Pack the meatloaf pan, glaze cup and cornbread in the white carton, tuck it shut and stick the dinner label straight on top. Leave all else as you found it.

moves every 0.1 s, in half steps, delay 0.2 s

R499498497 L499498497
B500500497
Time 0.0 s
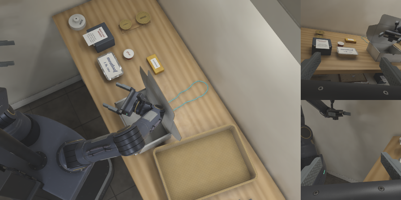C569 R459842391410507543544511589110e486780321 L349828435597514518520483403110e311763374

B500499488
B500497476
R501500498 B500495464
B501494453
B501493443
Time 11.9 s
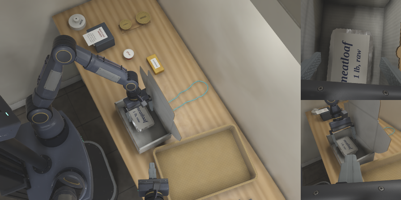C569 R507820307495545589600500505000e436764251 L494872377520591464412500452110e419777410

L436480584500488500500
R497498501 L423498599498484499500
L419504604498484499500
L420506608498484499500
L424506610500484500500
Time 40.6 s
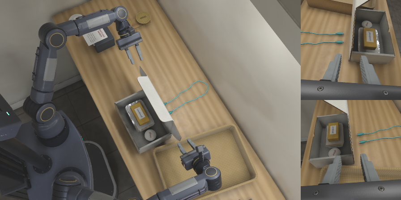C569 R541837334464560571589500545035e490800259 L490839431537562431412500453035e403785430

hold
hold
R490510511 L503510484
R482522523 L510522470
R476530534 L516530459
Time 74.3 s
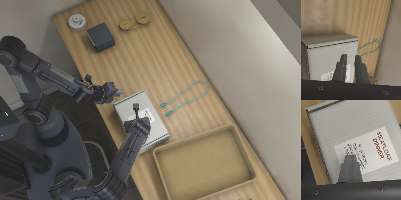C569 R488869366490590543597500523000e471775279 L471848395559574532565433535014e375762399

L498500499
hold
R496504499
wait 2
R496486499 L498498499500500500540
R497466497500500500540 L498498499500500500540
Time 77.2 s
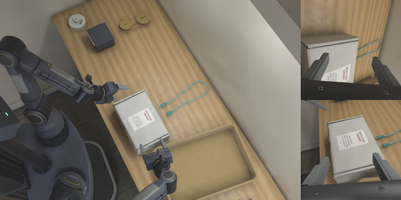C569 R506844335474556579595500531080e465781243 L471848395559574532565433535080e375762399

hold
R497498501
done
